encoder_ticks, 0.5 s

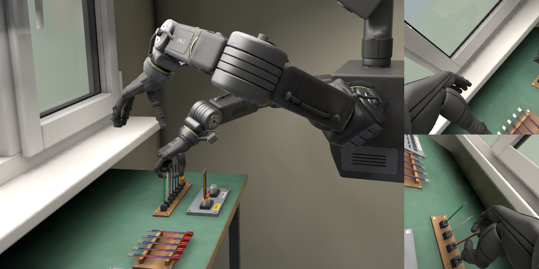R joints 81 29 -91 93 61 -44 28, 578 4 75, 10 8 -99, 70 70 12, 8, tips 14 25 91, 15 54 91, 5 36 62, -8 34 56, -18 33 50. L joints 140 60 -122 114 88 -68 53, 509 254 293, 0 0 -100, -100 0 0, 81, tips 13 10 103, 18 -89 104, 3 -90 105, -11 -90 102, -24 -88 86. Torso joints 659. Base. Camera -51 1232 546, 38 -89 -24, -92 -39 -3
2966,2383,1007,3108,2746,1551,2371,8,14,25,91,15,54,91,5,36,62,-8,34,56,-18,33,50,3645,2727,657,3343,3048,1270,2647,81,13,10,103,18,-89,104,3,-90,105,-11,-90,102,-24,-88,86,659,0,0,2048

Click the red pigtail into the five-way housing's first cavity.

2940,2377,996,3090,2717,1576,2376,7,14,26,91,14,53,91,5,36,62,-8,34,56,-17,33,51,3646,2727,657,3342,3049,1269,2646,81,13,10,103,18,-89,104,3,-90,105,-11,-90,102,-24,-88,86,659,0,0,2048
